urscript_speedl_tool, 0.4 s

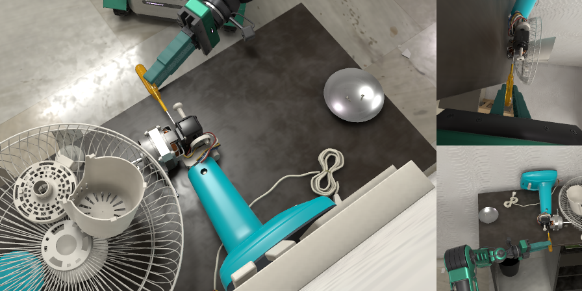R -134 870 463, -65 16 -74, -15 -98 -8, 17. Camera 901, 0 94 35, 100 0 0

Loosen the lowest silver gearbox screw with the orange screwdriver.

speedl(in_tool([-0.010, 0.000, 0.000, 0.03, 0.00, 0.01]), a=5)
rq_move(239)
